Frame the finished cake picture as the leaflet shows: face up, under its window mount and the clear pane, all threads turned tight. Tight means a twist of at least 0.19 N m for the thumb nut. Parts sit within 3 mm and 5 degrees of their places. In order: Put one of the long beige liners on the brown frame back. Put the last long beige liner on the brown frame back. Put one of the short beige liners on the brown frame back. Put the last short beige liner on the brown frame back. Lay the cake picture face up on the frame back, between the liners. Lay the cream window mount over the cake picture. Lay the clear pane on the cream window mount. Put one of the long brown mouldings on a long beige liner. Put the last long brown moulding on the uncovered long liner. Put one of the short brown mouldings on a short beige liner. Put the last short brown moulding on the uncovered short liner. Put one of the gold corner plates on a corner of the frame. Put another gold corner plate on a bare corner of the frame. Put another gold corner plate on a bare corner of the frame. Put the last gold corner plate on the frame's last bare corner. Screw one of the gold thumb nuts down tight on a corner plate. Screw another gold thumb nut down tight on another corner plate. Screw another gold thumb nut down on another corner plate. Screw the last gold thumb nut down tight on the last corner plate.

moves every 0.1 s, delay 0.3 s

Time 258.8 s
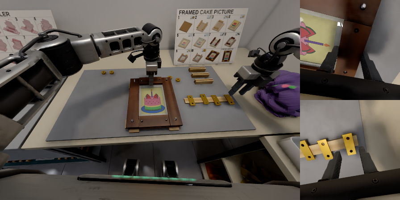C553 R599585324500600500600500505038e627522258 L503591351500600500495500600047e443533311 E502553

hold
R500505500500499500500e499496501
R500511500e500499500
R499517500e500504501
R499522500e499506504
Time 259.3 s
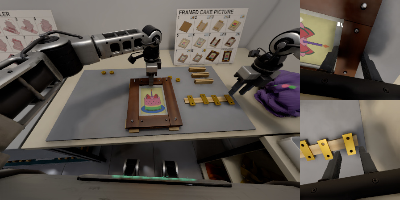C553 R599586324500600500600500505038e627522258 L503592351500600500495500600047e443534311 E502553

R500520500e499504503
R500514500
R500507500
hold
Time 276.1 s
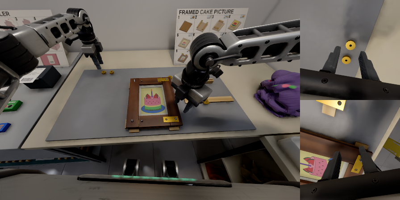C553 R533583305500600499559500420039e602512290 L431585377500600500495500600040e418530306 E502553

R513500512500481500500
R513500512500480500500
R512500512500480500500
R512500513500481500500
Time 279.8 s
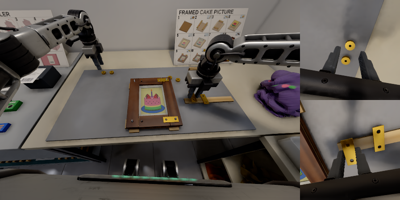C553 R550587323500600500600500503023e609518284 L431586377500600500495500600040e418530306 E502553

R473500511500519500500
R473500511501519500500
R474500511501518500500
R473500511500518500500
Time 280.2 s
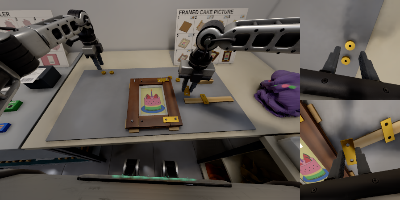C553 R541583327500600500598500481023e602515290 L431586377500600500495500600040e418530306 E502553

R473500511500518500500
R473500511501518501500
R473500511501518501500
R474500511500518500500
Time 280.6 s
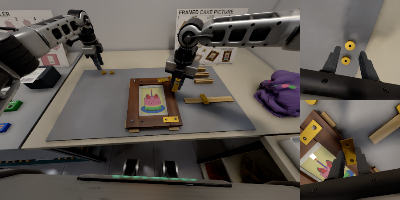C553 R530583332501600500589499454023e591515297 L431586377500600500495500600040e418530306 E502553

R474500511500518500500
R473500511500518500500
R473500511501518500500
R473500511501518500500
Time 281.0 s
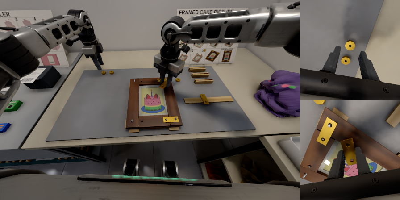C553 R518583337501600500573499432023e580515302 L431586377500600500495500600040e418530306 E502553

R473500511501518501500
R473500511500519501500
R474500512500519500500
R474500511500518500500
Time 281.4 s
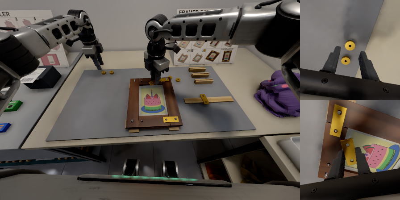C553 R506583342501600500551500414023e567516305 L431586377500600500495500600040e418530306 E502553

R474500511501517500500
R475500511501517500500
R480502508501513500500
R489506504500507500500
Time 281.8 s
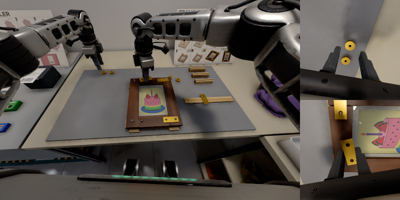C553 R495583347500600499525499403023e553518306 L431586377500600500495500600040e418530306 E502553

R496506502500503500500
R498505501500502500500
hold
hold
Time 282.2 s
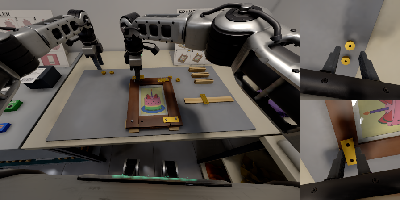C553 R487584350501600500507500400023e542521305 L431586377500600500495500600040e418530306 E502553

hold
R500503500
R500506500
R500507500
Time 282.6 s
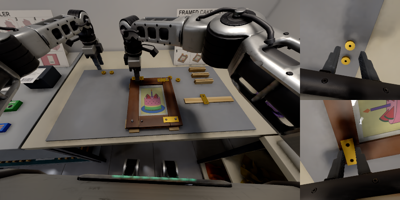C553 R486585350501600500505500400023e541522305 L431586377500600500495500600040e418530306 E502553

R500507501
R500507500
R500506500
R500504500
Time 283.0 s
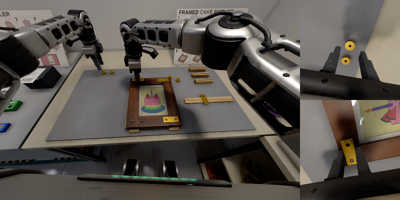C553 R486588350501600500505500400023e541523305 L431586377500600500495500600040e418530306 E502553

hold
hold
hold
R500500500500500501513
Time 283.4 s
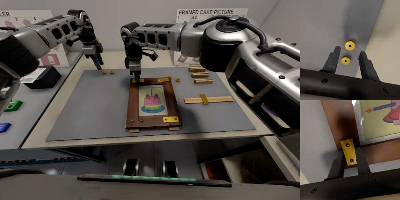C553 R486590350501600500505500400023e540524305 L431586377500600500495500600040e418530306 E502553

hold
hold
R500500500
R500495500
R501487500
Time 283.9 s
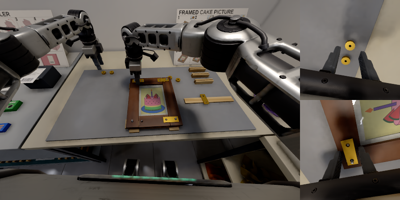C553 R486590350500600500505500400036e541524305 L431586377500600500495500600040e418530306 E502553

R506482498500496500503
R517484495500491500500e523482502
R526489493500486500500e532484503
R532495491500483500500
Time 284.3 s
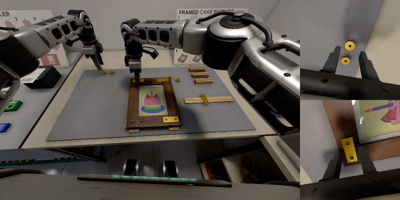C553 R486587350500600500505500400036e541523305 L431586377500600500495500600040e418530306 E502553

R534499489500481500500
R535500490500481500500
R535501490500481500500
R535501490500481499500
